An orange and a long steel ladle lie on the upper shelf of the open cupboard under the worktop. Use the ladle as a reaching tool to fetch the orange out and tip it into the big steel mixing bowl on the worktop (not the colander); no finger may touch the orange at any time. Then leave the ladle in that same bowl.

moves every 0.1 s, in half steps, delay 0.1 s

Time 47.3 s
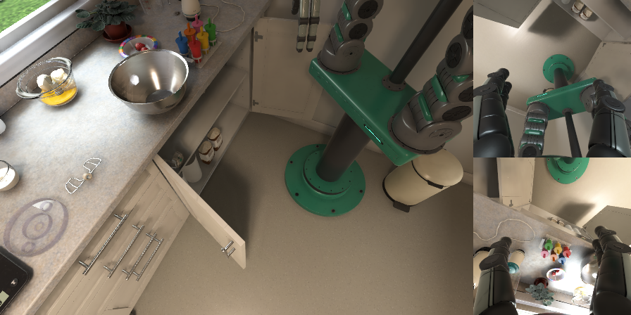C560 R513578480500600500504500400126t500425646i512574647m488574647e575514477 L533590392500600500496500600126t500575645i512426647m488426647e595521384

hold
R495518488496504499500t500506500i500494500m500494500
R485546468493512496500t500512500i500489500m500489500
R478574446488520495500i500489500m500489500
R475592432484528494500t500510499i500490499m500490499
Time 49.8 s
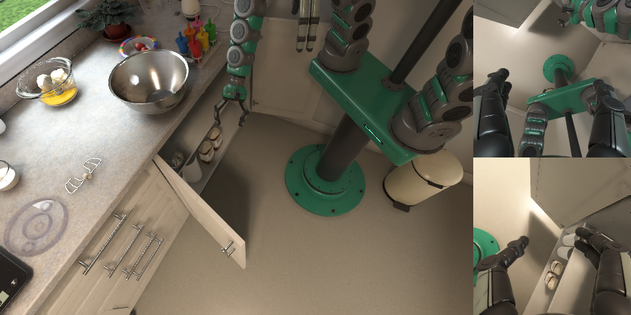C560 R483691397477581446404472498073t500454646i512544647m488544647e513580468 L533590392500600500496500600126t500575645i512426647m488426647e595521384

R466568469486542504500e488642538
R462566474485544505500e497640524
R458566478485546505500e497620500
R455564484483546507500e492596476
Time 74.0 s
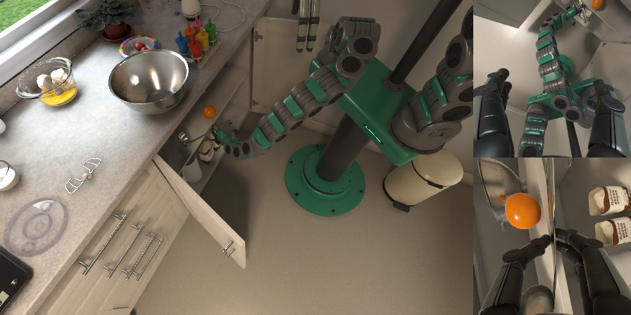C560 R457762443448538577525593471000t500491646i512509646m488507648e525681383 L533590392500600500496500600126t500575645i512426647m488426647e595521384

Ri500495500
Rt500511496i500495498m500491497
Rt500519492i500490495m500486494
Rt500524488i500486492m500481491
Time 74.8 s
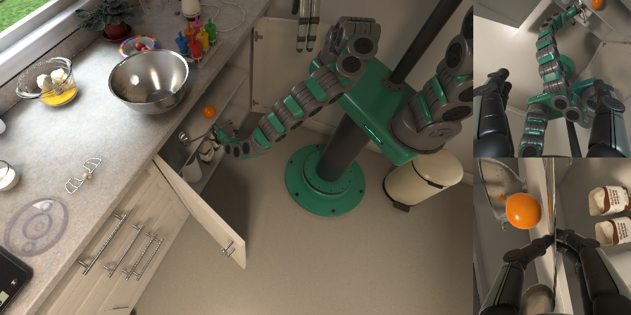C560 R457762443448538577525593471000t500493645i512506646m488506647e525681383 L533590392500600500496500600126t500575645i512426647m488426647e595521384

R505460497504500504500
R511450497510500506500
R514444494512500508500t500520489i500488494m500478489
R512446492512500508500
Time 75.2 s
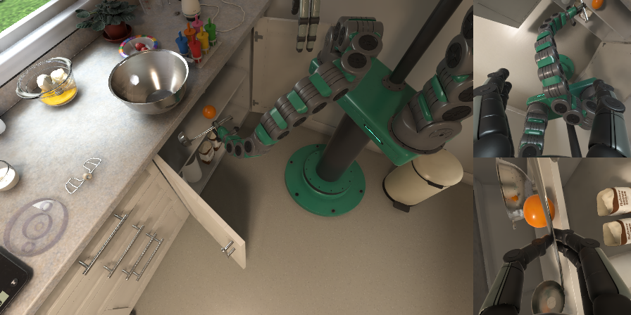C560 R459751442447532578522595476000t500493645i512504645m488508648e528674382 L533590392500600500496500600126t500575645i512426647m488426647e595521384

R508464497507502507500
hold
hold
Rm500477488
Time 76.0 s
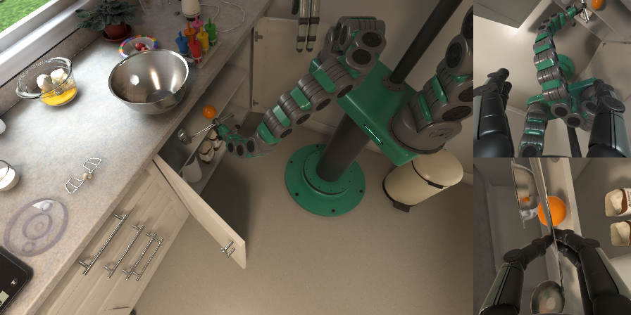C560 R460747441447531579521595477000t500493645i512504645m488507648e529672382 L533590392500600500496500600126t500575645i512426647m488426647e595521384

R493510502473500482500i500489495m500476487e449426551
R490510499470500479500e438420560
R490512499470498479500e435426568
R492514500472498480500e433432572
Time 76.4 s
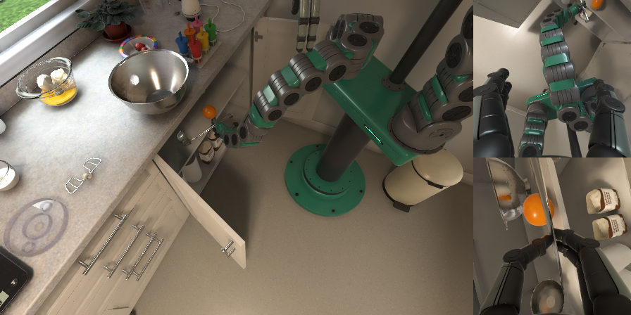C560 R459750441452551571534586461000t500493645i512504645m488507648e520659391 L533590392500600500496500600126t500575645i512426647m488426647e595521384

R489512501470500479500e434436575
R490512502470500479500e443444576
R489512501469498481500
R490516502472498480500t500516490i500489494m500487493
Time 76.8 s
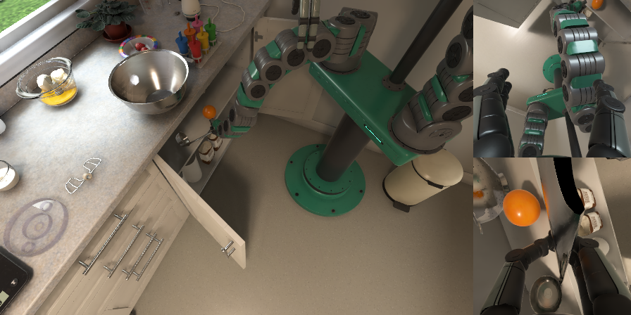C560 R457754441460570559545571446000t500498643i512503644m488500645e508647404 L533590392500600500496500600126t500575645i512426647m488426647e595521384

R490518502475498480500m500487493
R490518502478500483500
R492518500478500486500t500516491m500486493
R494516500481498488500
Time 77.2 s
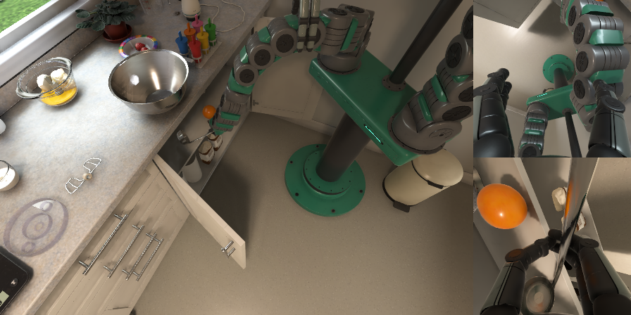C560 R456758441469583546554555436000t500498643i512502644m488501645e500641416 L533590392500600500496500600126t500575645i512426647m488426647e595521384

R494512500485498492500t500515491m500486493
R496506499491498495500t500507495i500496498m500494496
R499502501t500491500i500509501m500509500
Rt500483502i500515502m500512500
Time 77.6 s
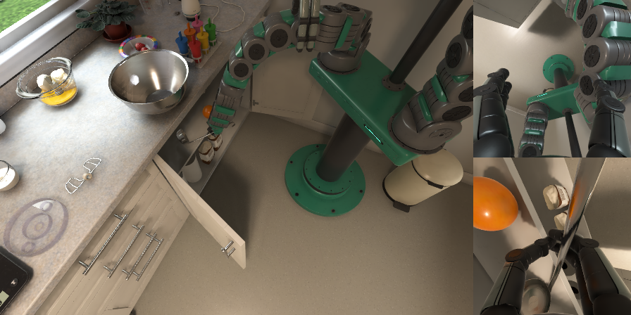C560 R455760441473588539557547433000t500498643i512503644m488502646e496640421 L533590392500600500496500600126t500575645i512426647m488426647e595521384

Rt500481502i500516502m500519501
Rt500485502i500513502
Rt500493501m500510501
hold
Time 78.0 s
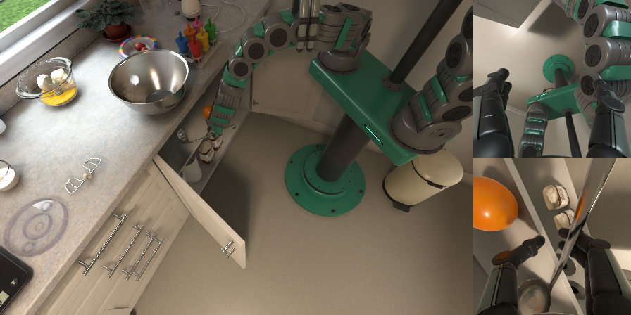C560 R455760441473588539557547433023t500479645i512519646m488519646e496640422 L533590392500600500496500600126t500575645i512426647m488426647e595521384

Rm500501500
hold
hold
R505502494507504504500
R511504491517508507500
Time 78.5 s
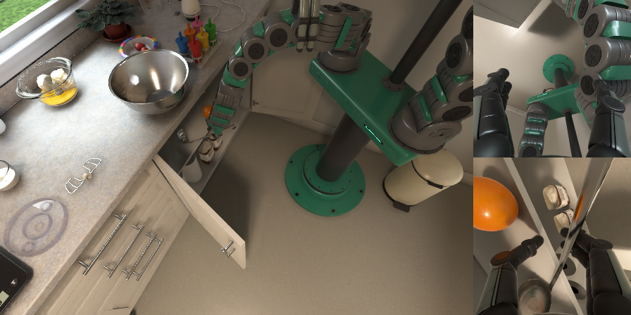C560 R455760441473588539557547433026t500478645i512521647m488521646e496640422 L533590392500600500496500600126t500575645i512426647m488426647e595521384

R515504486525512511500
R515502484528514514500
R516500482532516515500
R516498485534516516500
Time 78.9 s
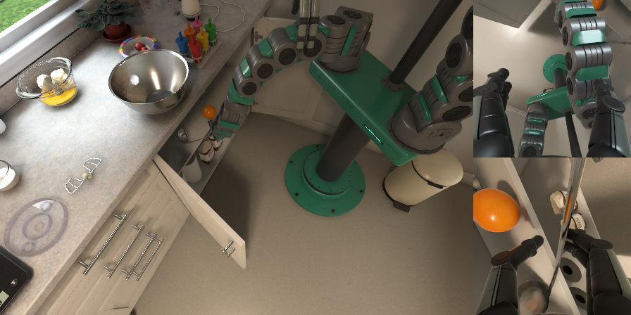C560 R458761439471578556547562437026t500478645i512521647m488521646e501646408 L533590392500600500496500600126t500575645i512426647m488426647e595521384

R514496481534514516500
R510496482532514515500
R512496484529512512500
R509498487525510511500
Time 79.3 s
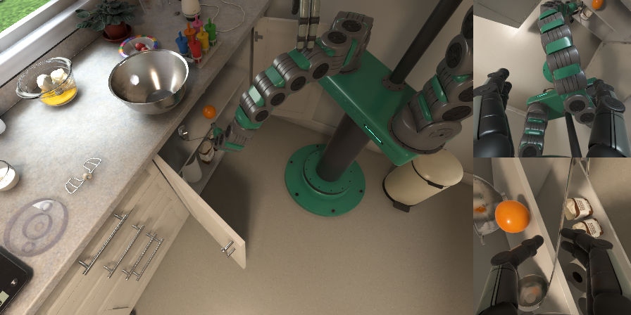C560 R461759437471561574534579449026t500478645i512521647m488521646e508658389 L533590392500600500496500600126t500575645i512426647m488426647e595521384

R505498488515506508500
R503500497
hold
hold
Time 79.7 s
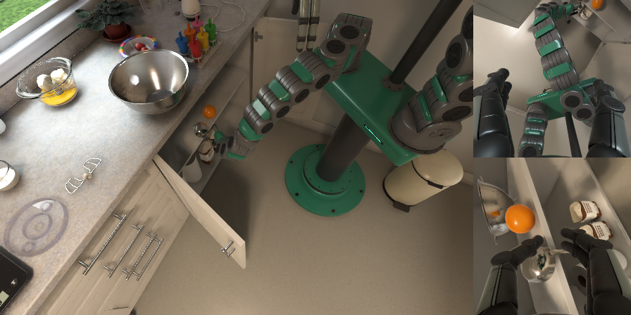C560 R462759435472553580529584455026t500478645i512521647m488521646e511666382 L533590392500600500496500600126t500575645i512426647m488426647e595521384

hold
hold
hold
hold
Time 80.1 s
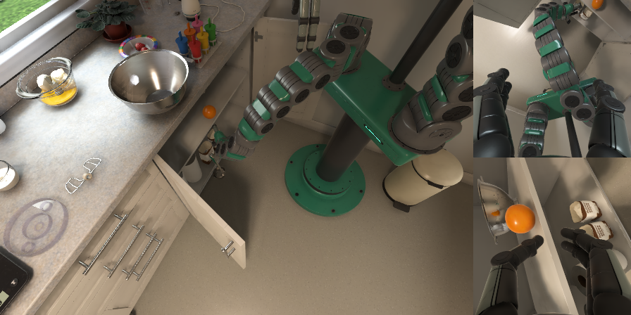C560 R461759435471553580529584455026t500478645i512521647m488521646e511666382 L533590392500600500496500600126t500575645i512426647m488426647e595521384

hold
hold
hold
hold
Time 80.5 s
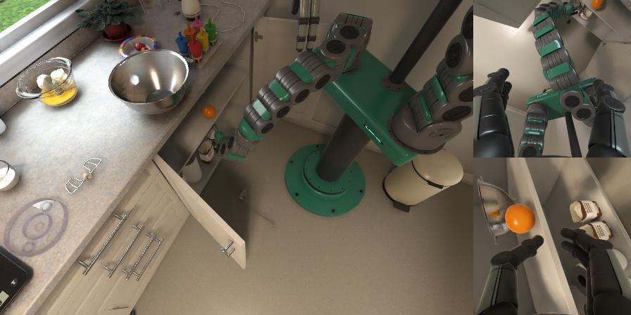C560 R461759435471553580529584455026t500478645i512521647m488521646e511666382 L533590392500600500496500600126t500575645i512426647m488426647e595521384

hold
hold
hold
hold
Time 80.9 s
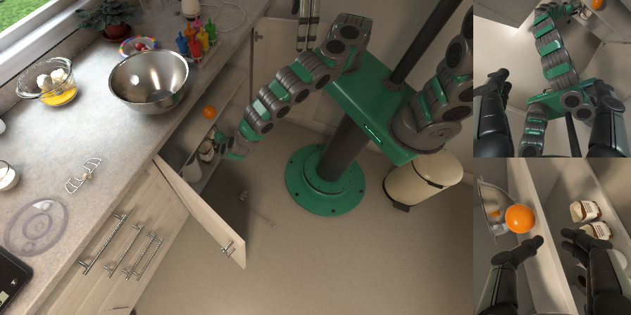C560 R461759435471553580529584455026t500478645i512521647m488521646e511666382 L533590392500600500496500600126t500575645i512426647m488426647e595521384

hold
hold
hold
hold
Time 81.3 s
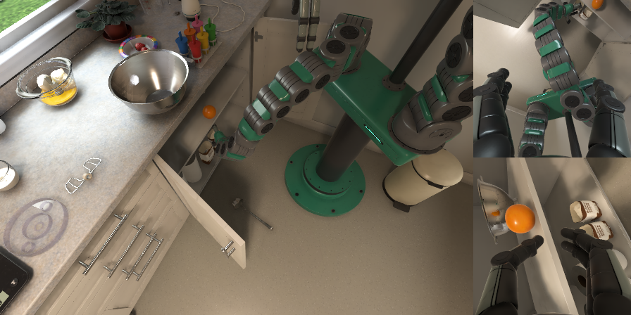C560 R461759435471553580529584455026t500478645i512521647m488521646e511666382 L533590392500600500496500600126t500575645i512426647m488426647e595521384

hold
hold
hold
hold
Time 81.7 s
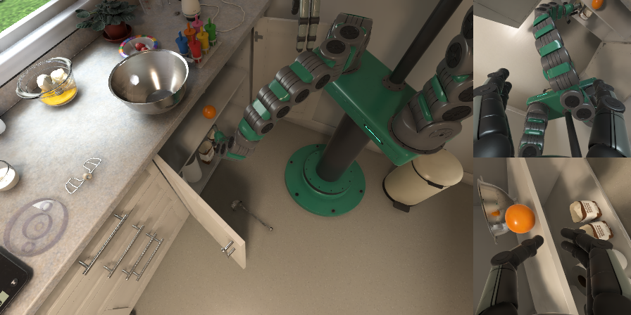C560 R461759435471553580529584455026t500478645i512521647m488521646e511666382 L533590392500600500496500600126t500575645i512426647m488426647e595521384

hold
hold
hold
hold
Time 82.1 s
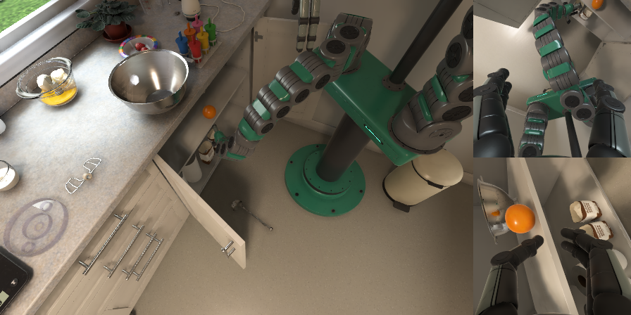C560 R461759435471553580529584455026t500478645i512521647m488521646e511666382 L533590392500600500496500600126t500575645i512426647m488426647e595521384

R514502502493498496500
R529504504483496493500
R544504505474494487500
R554506508469494486500
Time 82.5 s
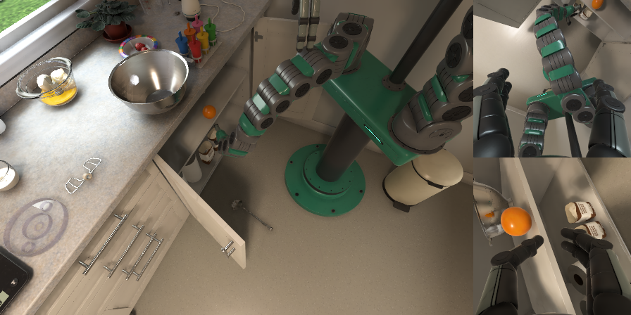C560 R466760436471562573534578447026t500478645i512521647m488521646e511658387 L533590392500600500496500600126t500575645i512426647m488426647e595521384

R560508508466494484500
R558510507465496482500
R561510509465496482500
R558510507465496482500e469450617
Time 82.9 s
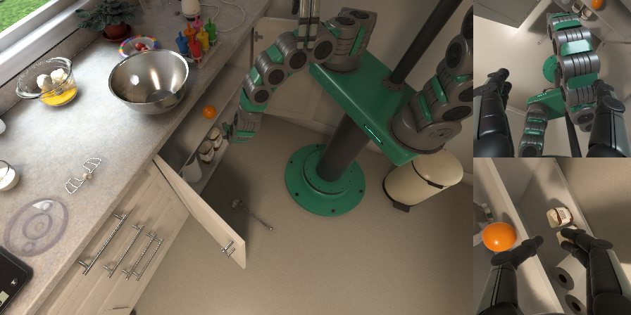C560 R477762436475578558542563434026t500478645i512521647m488521646e510648400 L533590392500600500496500600126t500575645i512426647m488426647e595521384

R558510507465494482500e462458618
R557510511468494482500e463470623
R557510508465494482500e470478624
R557510508465496482500e473486618
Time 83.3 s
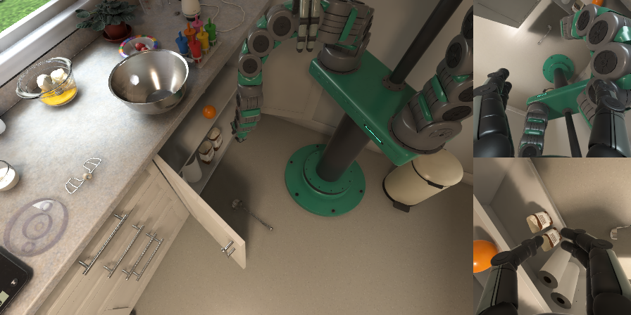C560 R489764437481591537551541425026t500478645i512521647m488521646e504639423 L533590391500600500496500600126t500575645i512426647m488426647e595521384

R549508509471496485500e479494602
R537506506478496489500
R517504505487498491500
R509502502494500495500
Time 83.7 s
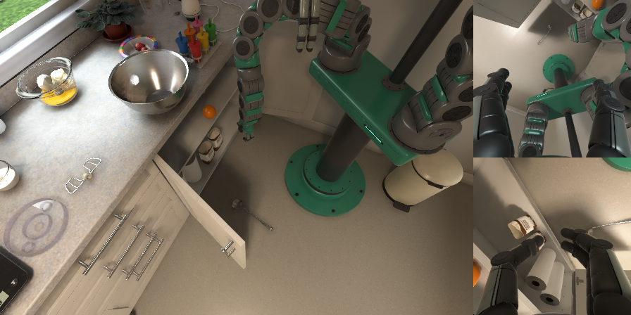C560 R498766437488597520556523421026t500478645i512521647m488521646e501638444 L533590392500600500496500600126t500575645i512426647m488426647e595521384

hold
hold
R500500500503480497500t500497500i500503500m500503500
R499502499507460493500t500491500i500509500m500509500e496500480
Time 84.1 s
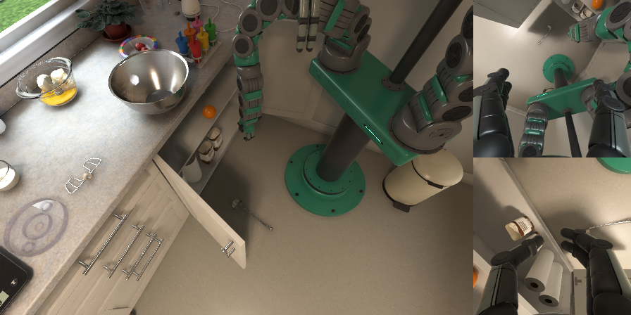C560 R498766438490598518557521421026t500478645i512521647m488521646e500638446 L533590392500600500496500600126t500575645i512426647m488426647e595521384

R499504499511446491500t500486500i500514500m500514500e500502479
R497504497512442492500t500482500i500518500m500518500e500504473
R499506499512436492500t500481500i500519500m500519500
R497508497514432491500t500481500i500520500m500519500
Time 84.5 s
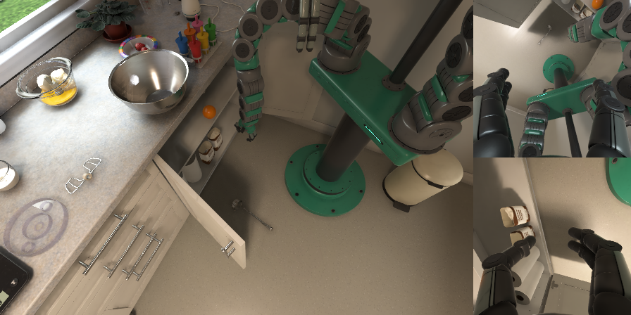C560 R498767437487597521584522450056t500463645i512536647m488536647e500639442 L533590392500600500496500600126t500575645i512426647m488426647e595521384

R496510499516428491500t500481500i500519500m500519500
R494510498516424491500t500484500i500519500m500519500
R494512498518420489500t500481500i500516500m500516500e505512422
R493514496521418489500t500485500i500514500m500515500
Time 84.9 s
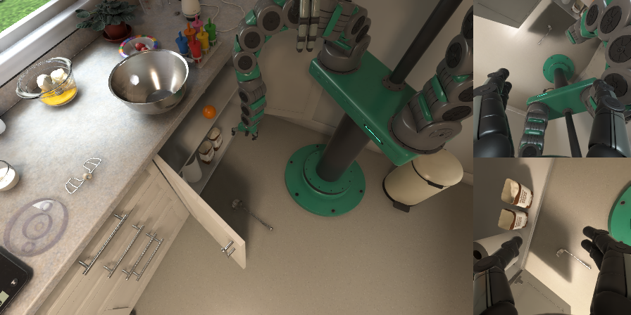C560 R497768437482596524598518502100t500441646i512558647m488558647e499640430 L533590392500600500496500600126t500575645i512426647m488426647e595521384

R491516495522416490500i500510500
R490516494522414490500
R490516494525412490500
R488518495526412489500e541532430
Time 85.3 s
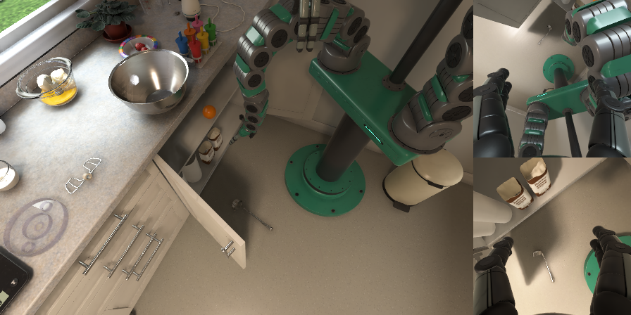C560 R495772436474593525580506560125t500429646i512571647m488570647e502644414 L533590392500600500496500600126t500575645i512426647m488426647e595521384

R487520494529410488500
R484522494531408490500
R483522493532408491500
R483522493535408491500
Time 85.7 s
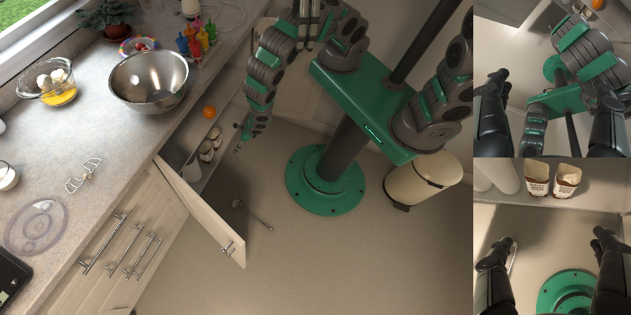C560 R492776435465590525527484595126t500428646i512571647m488571647e512651401 L533590392500600500496500600126t500575645i512426647m488426647e595521384

R483522493536408492500
R481524494536408492500
R477524493538408494500
R474522490539410495500
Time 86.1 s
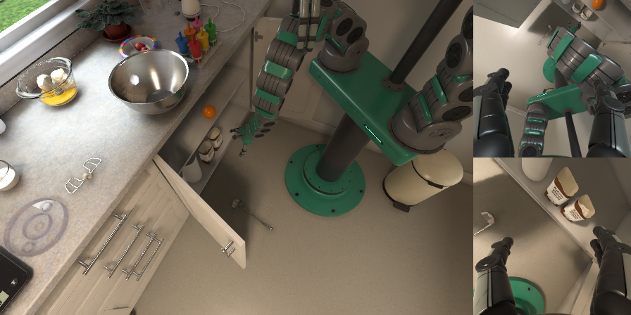C560 R488781433455587522463460584126t500428646i512571647m488571647e520659398 L533590392500600500496500600126t500575645i512426647m488426647e595521384

R471522490540412498500
R470524492541414499500
R468524491543414500500
R465522491544416502500
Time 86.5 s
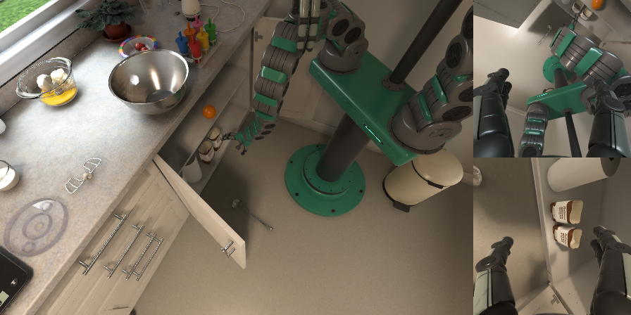C560 R482786431446582516424444532126t500428646i512571647m488571647e519666401 L533590392500600500496500600126t500575645i512426647m488426647e595521384

R461520490544420505500
R461520492544424505500
R461520492546426506500
R458518493544430507500
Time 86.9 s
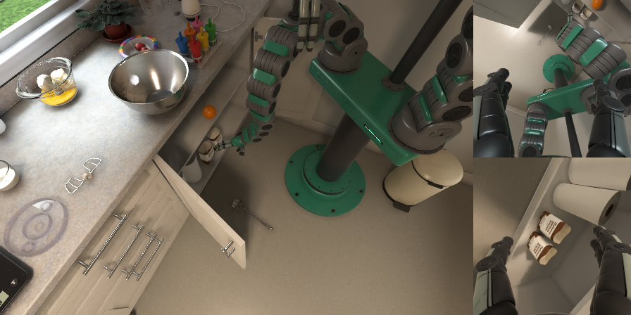C560 R474790428438578508424443469125t500428646i512571647m488570647e514673407 L533590392500600500496500600126t500575645i512426647m488426647e595521384

R455516490543432509500
R454516489543436509500
R455516490543442509500
R454514491543446512500
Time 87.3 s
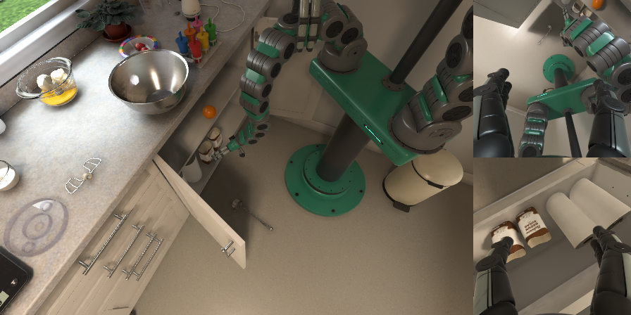C560 R464794425431572501457460419125t500428646i512571647m488570647e507681416 L533590392500600500496500600126t500575645i512426647m488426647e595521384

R453510493542450510500
R451510491540454512500
R451510491539460510500
R456510493537466509500
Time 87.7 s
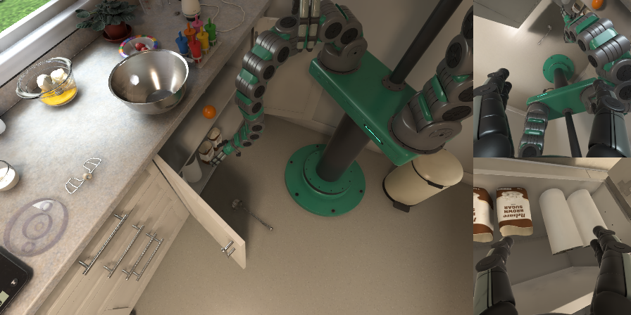C560 R456796423426568498486482403125t500428646i512571647m488570647e503685420 L533590392500600500496500600126t500575645i512426647m488426647e595521384

R457508491529474510500
R457506491518484510500
R460506491507492507500
R461504492502498507500
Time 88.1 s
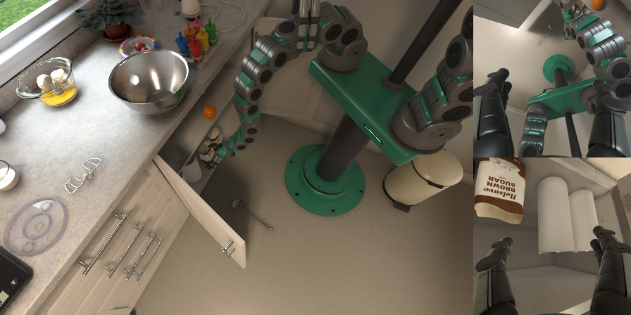C560 R447798421423563498503500400125t500428646i512571647m488570647e500690421 L533590392500600500496500600126t500575645i512426647m488426647e595521384

R463504491499500507500
R467502492
R481502497
hold
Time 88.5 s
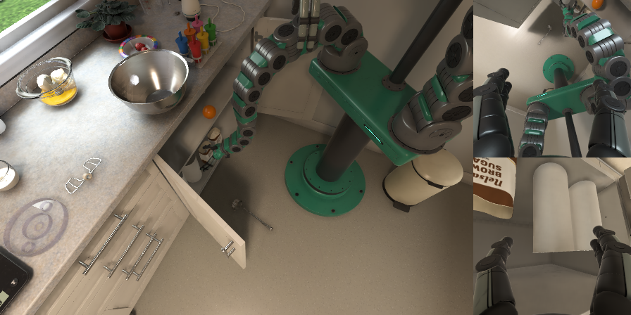C560 R439798419421561497503500400125t500428646i512571647m488570647e498693423 L533590392500600500496500600126t500575645i512426647m488426647e595521384

hold
hold
R484502499500500503500
R469502499
R456502498499500504500
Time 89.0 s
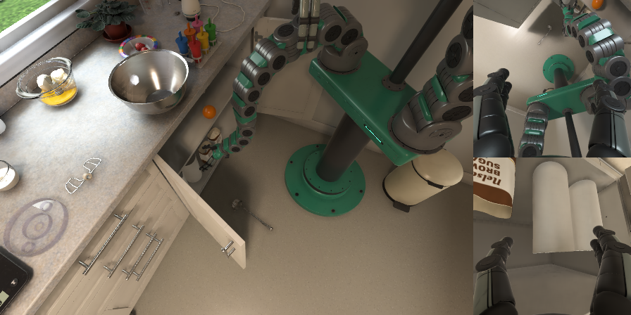C560 R438799419420560497503500400125t500428646i512571647m488570647e497693423 L533590392500600500496500600126t500575645i512426647m488426647e595521384

R446500497500500506500
R448502499
R452502500500500503500
R457500497
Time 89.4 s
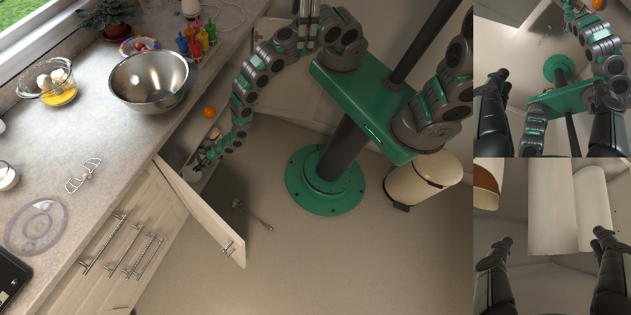C560 R429800419419558498503500400125t500428646i512571647m488570647e495696425 L533590392500600500496500600126t500575645i512426647m488426647e595521384

R466500499
R476502500
R482502500
hold
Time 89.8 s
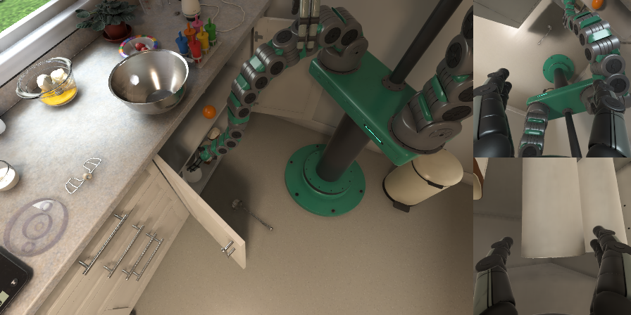C560 R421800419418557498503500400125t500428646i512571647m488570647e493698427 L533590392500600500496500600126t500575645i512426647m488426647e595521384

R497500500
Rt500503500i500499500m500498500
Rt500505500i500497500m500496500
Rt500505500
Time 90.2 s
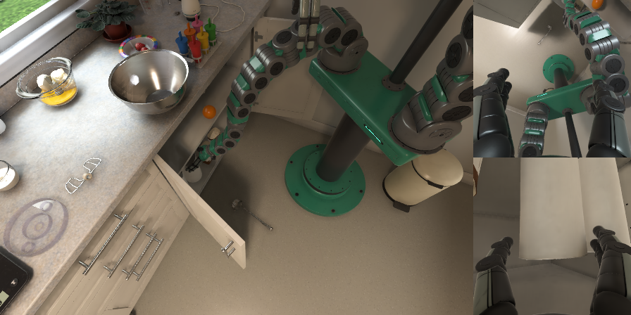C560 R420800419418557498503500400121t500431646i512570647m488569647e492698427 L533590392500600500496500600126t500575645i512426647m488426647e595521384

Rt500504500i500497500m500496500
Ri500497499m500496499
Rt500502499i500497499
Rt500502500i500497500m500496500
Rt500502500i500496500m500495500
Rt500503500i500495500m500494500
Rt500503500m500499500
Rt500503500i500496500m500501500
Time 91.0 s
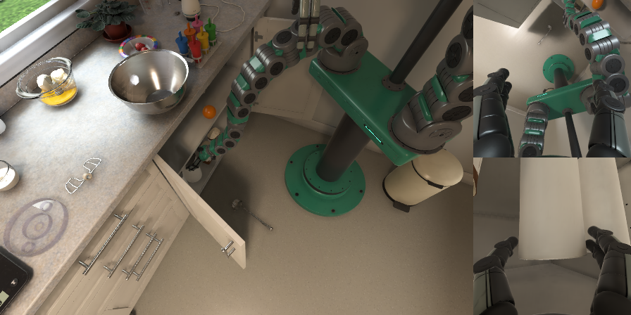C560 R420800419418557498503500400106t500438646i512561647m488559646e492698427 L533590392500600500496500600126t500575645i512426647m488426647e595521384

Rt500498500i500496500
Ri500496500
Ri500496500
Ri500496500
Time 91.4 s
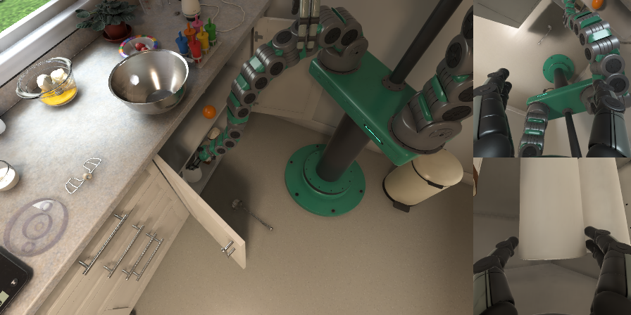C560 R420800419418557498503500400106t500437646i512557647m488561646e492698427 L533590392500600500496500600126t500575645i512426647m488426647e595521384

Rt500503500i500499500m500498500
Rt500507501i500497501m500495501
Rt500512502i500494501m500492502
Rt500513502i500491501m500490502
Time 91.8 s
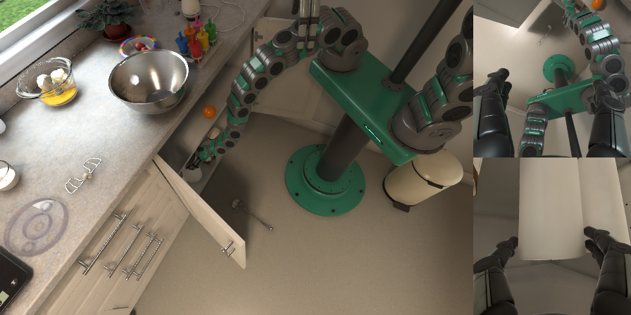C560 R420800419418557498503500400102t500439646i512556647m488560647e492698427 L533590392500600500496500600126t500575645i512426647m488426647e595521384

Rt500511501
Ri500490501m500490501
Rt500511500i500491500
Ri500490500m500490500
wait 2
R503496500
R508492500
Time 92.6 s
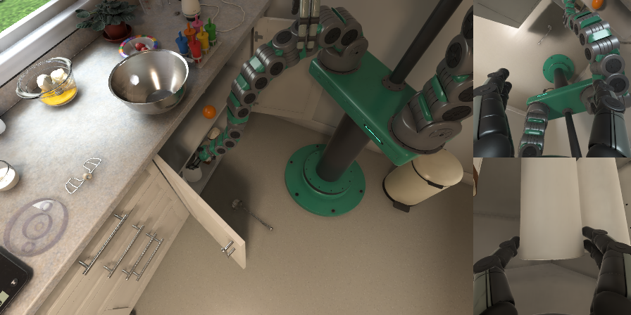C560 R420800419418557498503500400095t500443646i512553647m488556647e492699427 L533590392500600500496500600126t500575645i512426647m488426647e595521384

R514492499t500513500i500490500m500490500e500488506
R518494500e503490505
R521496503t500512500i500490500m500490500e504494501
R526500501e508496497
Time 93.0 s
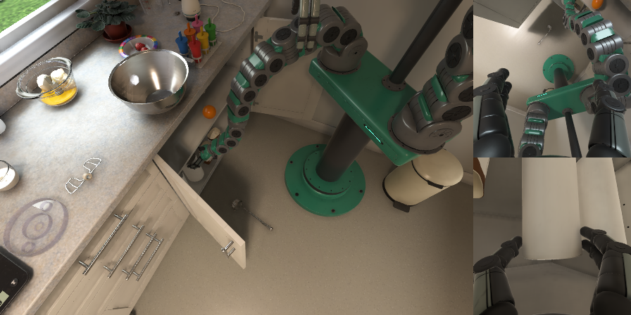C560 R423798419418558497503500400088t500446646i512550647m488553646e493696427 L533590392500600500496500600126t500575645i512426647m488426647e595521384

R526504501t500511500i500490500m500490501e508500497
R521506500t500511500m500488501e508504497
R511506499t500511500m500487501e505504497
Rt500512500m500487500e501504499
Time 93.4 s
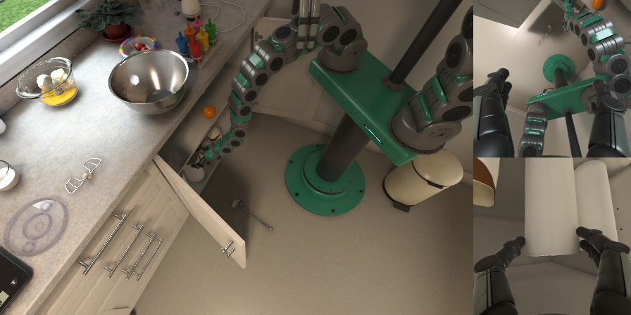C560 R428799419418557498503500400082t500449646i512544647m488552647e494697427 L533590392500600500496500600126t500575645i512426647m488426647e595521384

Ri500494500
R501504499t500509500i500496500m500490500
Rt500503500i500499500m500497500
Rt500499500i500501500m500501500
Rt500498500i500502500m500502500
Rt500497500i500503500m500502500
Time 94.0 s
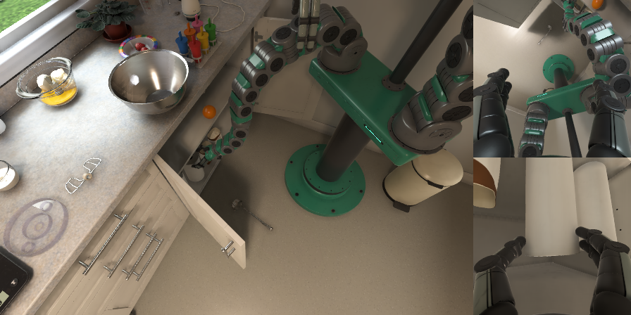C560 R428799419418557498503500400082t500449646i512544647m488552647e495697426 L533590392500600500496500600126t500575645i512426647m488426647e595521384

R500502500t500497500i500503500m500502500
Rt500494500i500508500m500506500
Rt500490500i500515500m500511500
Rt500487500i500518500m500513500
Rt500492500
